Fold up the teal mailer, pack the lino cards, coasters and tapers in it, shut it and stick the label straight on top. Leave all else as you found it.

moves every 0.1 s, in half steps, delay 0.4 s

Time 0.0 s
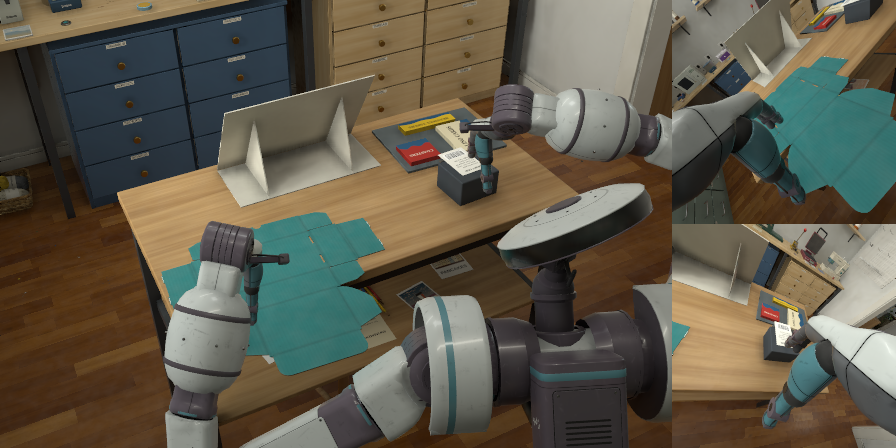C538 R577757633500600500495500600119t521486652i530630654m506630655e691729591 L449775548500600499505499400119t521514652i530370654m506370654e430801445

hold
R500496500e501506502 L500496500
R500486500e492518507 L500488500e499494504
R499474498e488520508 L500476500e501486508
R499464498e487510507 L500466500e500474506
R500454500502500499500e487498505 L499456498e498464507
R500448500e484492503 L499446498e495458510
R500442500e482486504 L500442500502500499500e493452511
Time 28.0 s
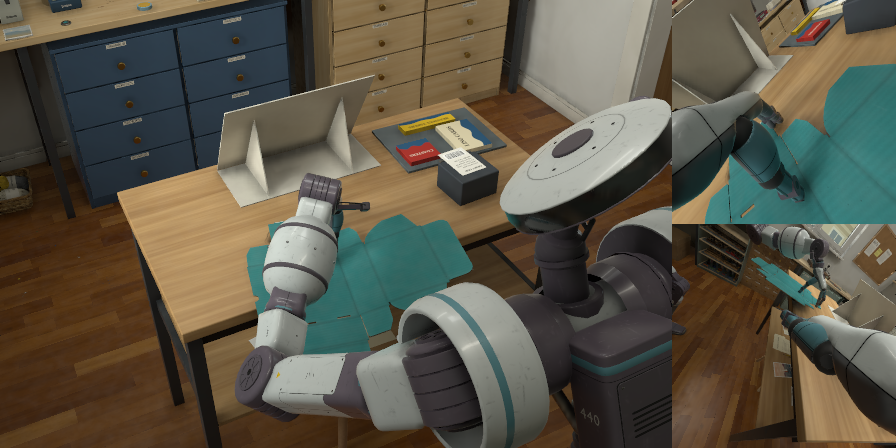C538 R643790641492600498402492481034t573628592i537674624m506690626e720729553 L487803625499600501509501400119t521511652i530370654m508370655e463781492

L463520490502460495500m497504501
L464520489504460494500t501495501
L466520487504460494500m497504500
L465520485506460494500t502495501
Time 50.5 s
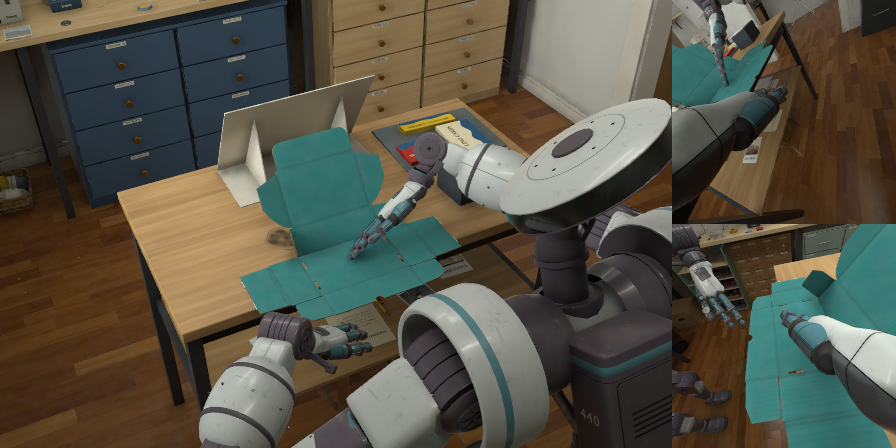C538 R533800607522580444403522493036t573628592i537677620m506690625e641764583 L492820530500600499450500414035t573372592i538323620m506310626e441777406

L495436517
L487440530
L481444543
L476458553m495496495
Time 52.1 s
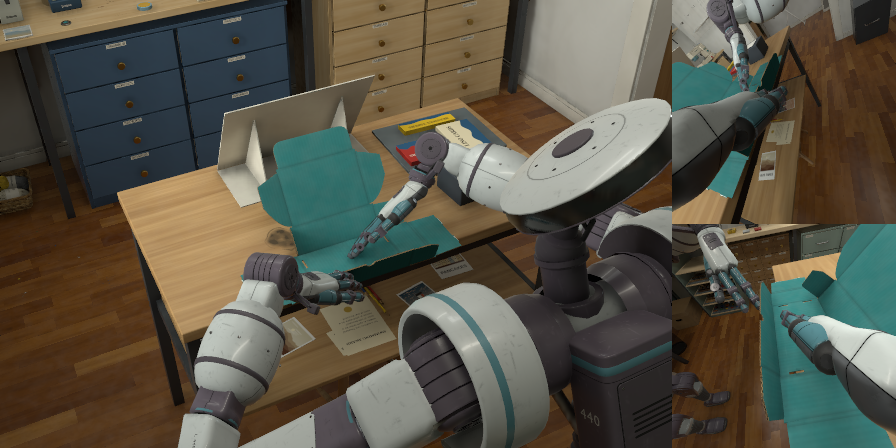C538 R533800607521580444403522495035t573628592i537677620m505690626e641764583 L480801547500600501438501422037t573372592i537323620m502308622e434772422

L426480477484522516500m503502502
L445482483486516515500m503501501
L476492493m502500500
hold
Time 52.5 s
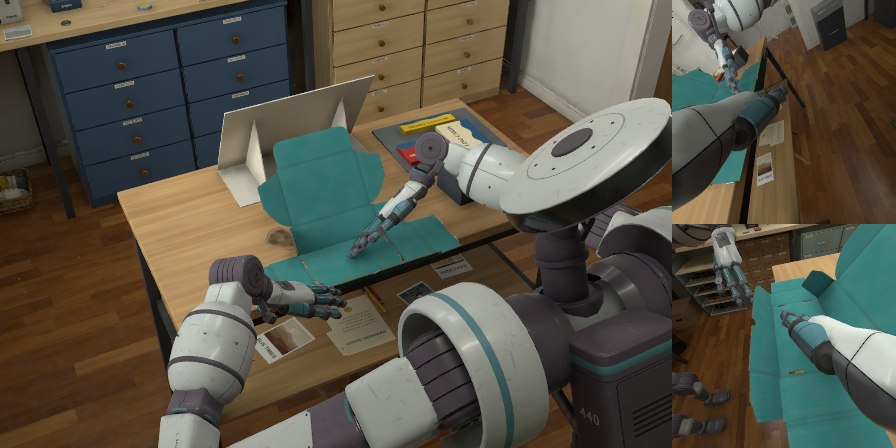C538 R533800607521580444402522495035t573628592i537677620m506689626e641764583 L467803543497600499422497438036t573372592i537323620m503309624e431766423

Rm487483515
hold
R509524490 L499502498
R514524480m487484515 L504502492
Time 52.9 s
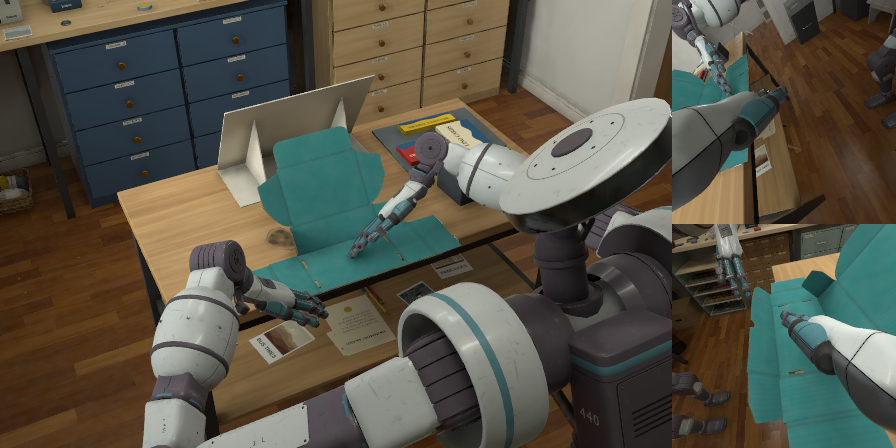C538 R533800607521580444402522495035t573628592i537677620m506689626e641764583 L458799540489599493417487446035t573372592i537323620m506310625e428763425

R518524472 L506502487
R519524470m490482517 L505502485
R515522476 L480502490498502501500
Rm493478520 L444504498497506503500
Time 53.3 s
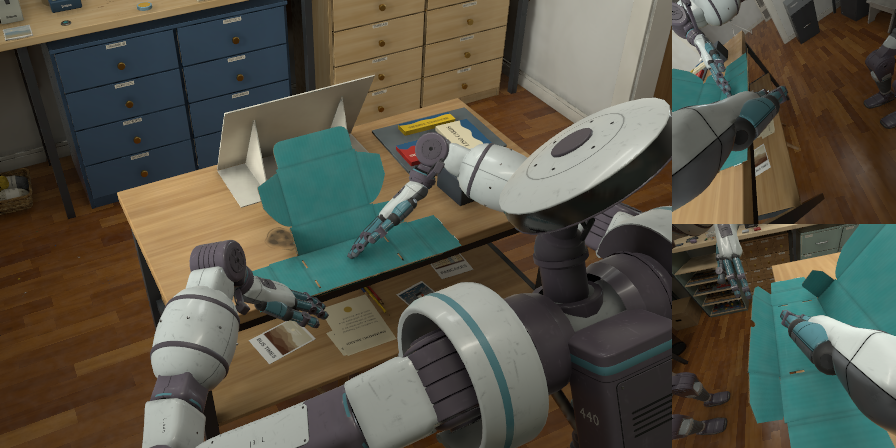C538 R534800606520581444402522496036t573628592i537677620m504691624e643765582 L458799539488599493417486446035t573372592i537323620m506310625e428762424

Rm494478520 L432508507497508503500
R506524492m495478520 L443508512497508503500
R507526491m495478520 L486506520
Rm496478520 L535500532499502503500
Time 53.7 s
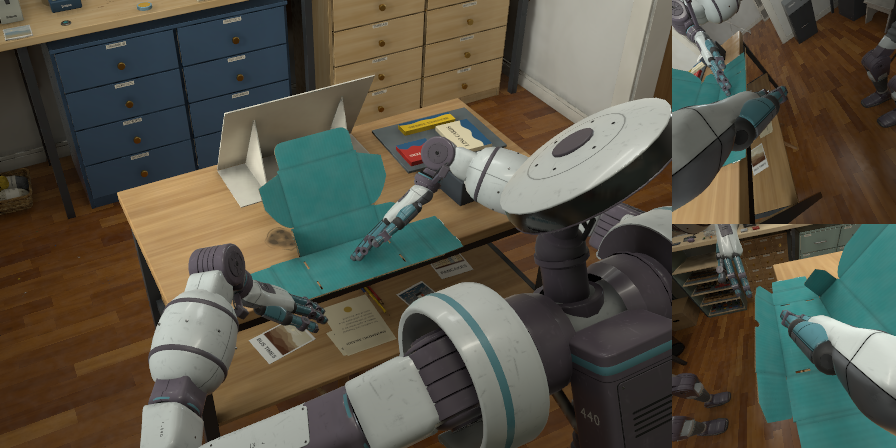C538 R536800603520581445402522497037t573628592i537677620m500692622e647765581 L453800536487599492416485448035t573372592i537323620m506310625e428760422

Rm497478521 L539492552
Rm498477521 L505478575
Rm498477521 L484476588
Rm499477521 L489486595
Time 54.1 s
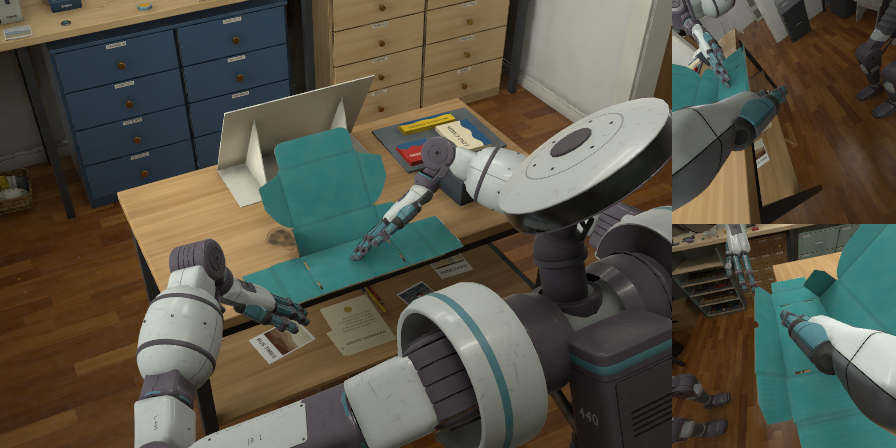C538 R535800603519581445402522498036t573628592i537677620m501691623e647766581 L450801540486599491414483451035t573372592i537323620m506310626e428762427

Rm499477521 L507494591
Rm498477521 L525496584
Rm498476521 L550502565
Rm496477520 L573510540m499499499
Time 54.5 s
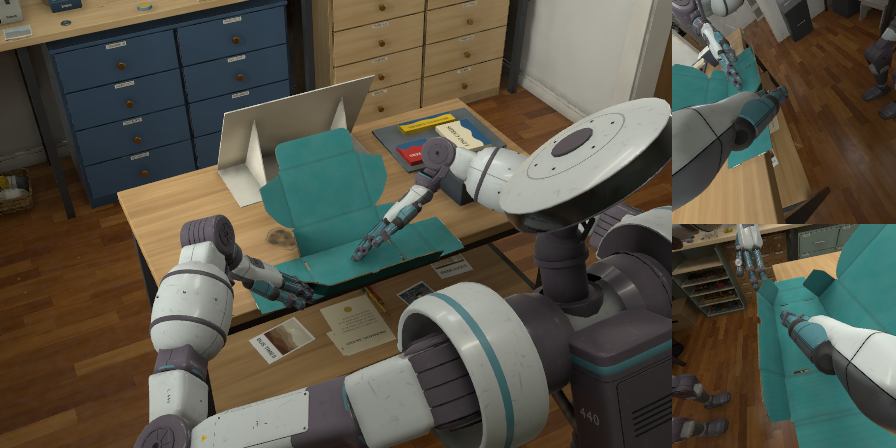C538 R535800603519581444402522498036t573628592i537677620m504691624e647765581 L449796557486599491414483452035t573372592i537323620m507311626e430764446

L571516515
Rm494478519 L550518497i500499499
L499504496
Rm492480518 L442482504i501499499
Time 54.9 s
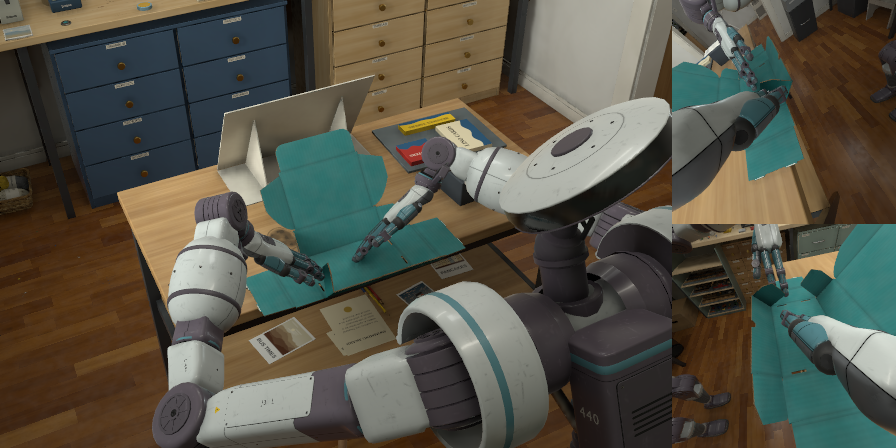C538 R535800603519581444402522498035t573628592i537677620m508689627e647765581 L459797571485598491414482452035t573372592i537324620m506310626e435767460

L408474498
Rm491481517 L402488480
L410506455503496497500
L420520435506492494500
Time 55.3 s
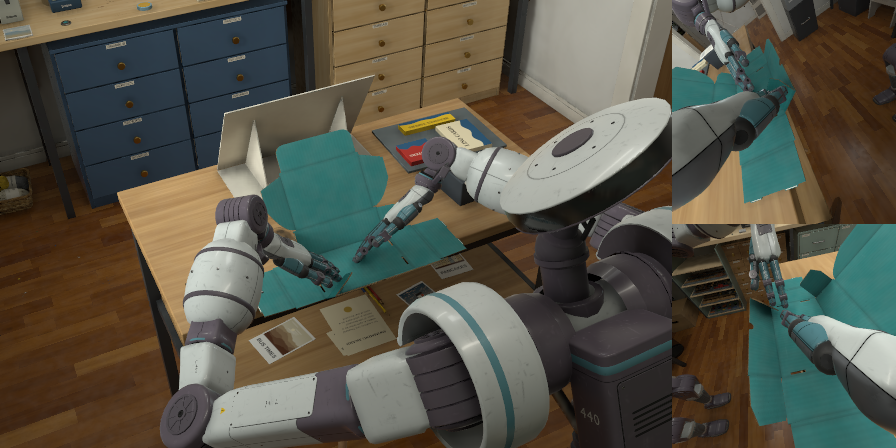C538 R535800603519581444402522498035t573628592i537677620m509688628e647766581 L460796571485598491414482451036t573372592i537323619m506310626e435767460

Rm490482516 L427530426507488491500m501500500
Rm490482515 L429530425507486489500
Rm490483515 L431532425505486490500
L431534425505488490500
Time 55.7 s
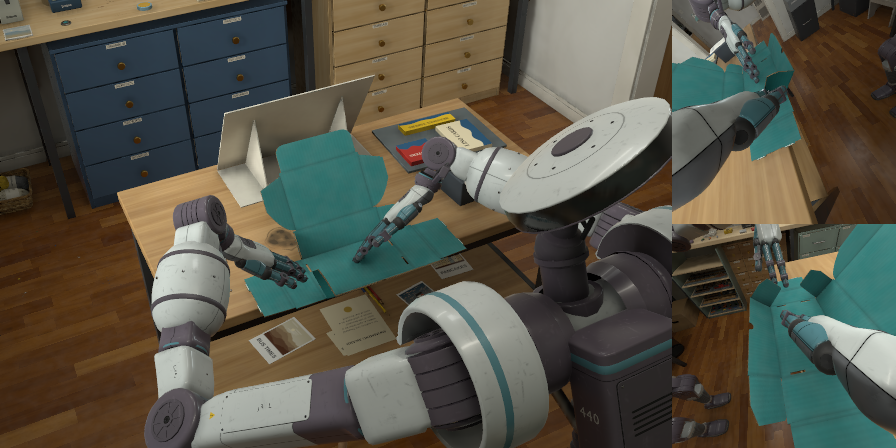C538 R535800603519581444402522498035t573628592i537677620m509688628e647766581 L441797562488599493415486449036t573372592i538323619m506310626e431764449

Rm490483514 L439542435508490487500
Rm490484514 L447552446510490486500
Rm490484514 L465574468511494483500
L483592489513498483500
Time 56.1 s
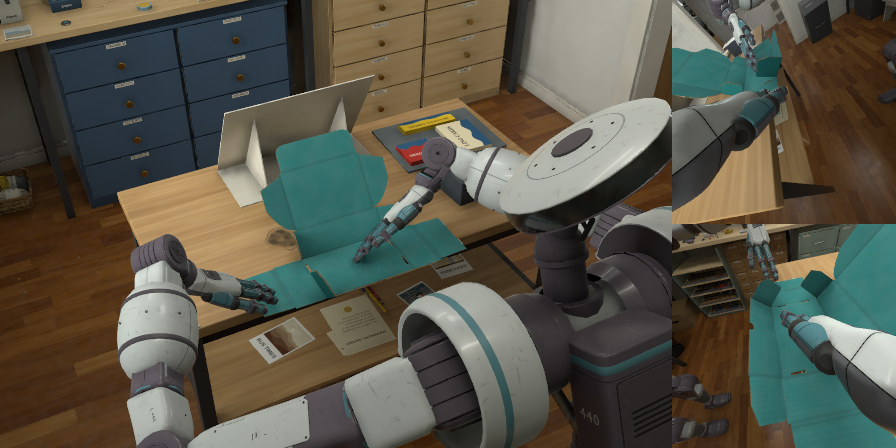C538 R536800603519581444402522498035t573628592i537677620m507688628e647766581 L427803546496600497420495440036t573372592i538323619m507310626e429763428

L524578513510500486500e525540498
Rm490484514 L564540532e517528505
Rm490485514 L570480535501500502500
Rm490485513 L546432522498500505500
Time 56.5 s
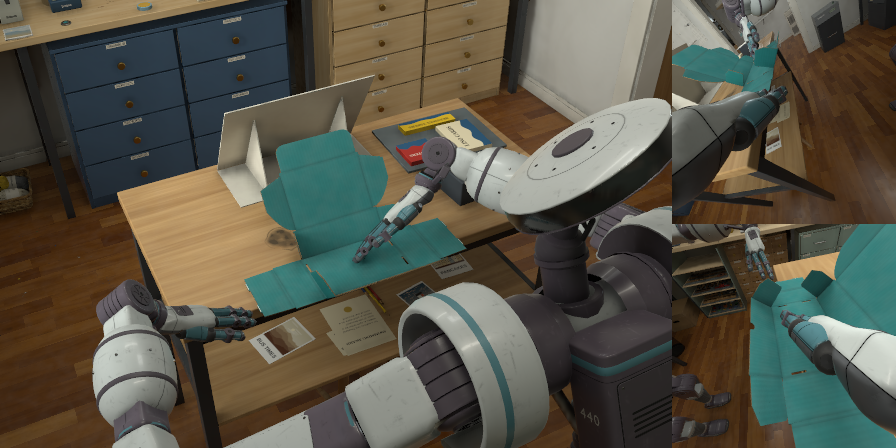C538 R536800603519581444402522497035t573628592i537677620m506688627e647766581 L420817538509599507423511437036t573372592i538323619m507310626e432768419

R504524492494496477500 L522402515496500506500
Rm490485514 L520402514496500506500
Rm490485514 L526406520494500506500m499500500
L538410529493500505500m499500499
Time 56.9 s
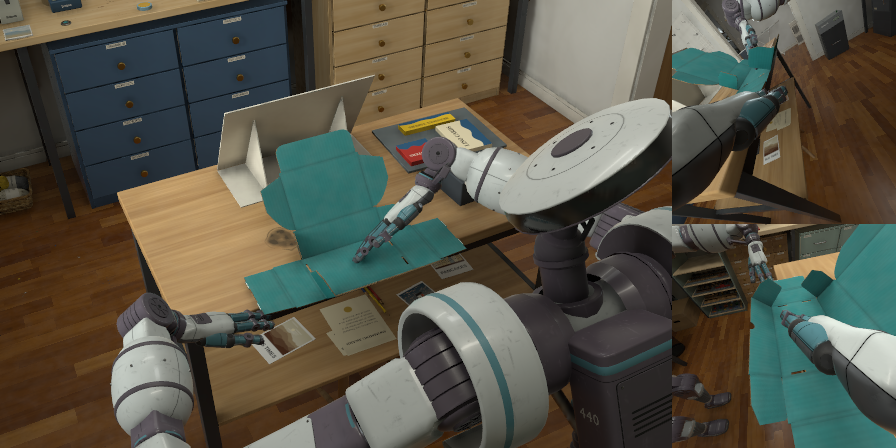C538 R536800603520581444402522497035t573628592i537677620m507689626e647766581 L432815544509599508423512437035t573372592i538323619m507310626e433770420

L552420535495500504500
L563430535496500506500
Rm490485513 L575442537494500506500m500499499
L582454539493500505500m500497498
